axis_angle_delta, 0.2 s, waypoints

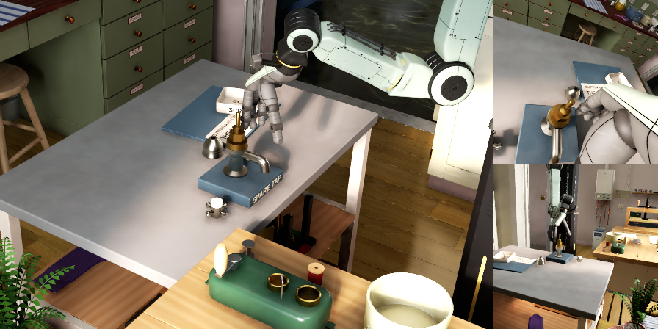R 375 280 153, -19 17 -97, 90 -36 -24, 115, tips 19 -13 147, 27 124 149, 5 125 150, -16 126 146. Base. Camera -598 1517 1029, 54 -66 -52, -76 -65 5

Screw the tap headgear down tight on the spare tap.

position: 0.6 0.5 0.0; thumb: 0.0 0.0 0.0; index: 0.0 0.1 -0.1; middle: 0.0 0.0 0.0; ring: 0.0 0.0 0.0
base: 0.0 0.0 0.0
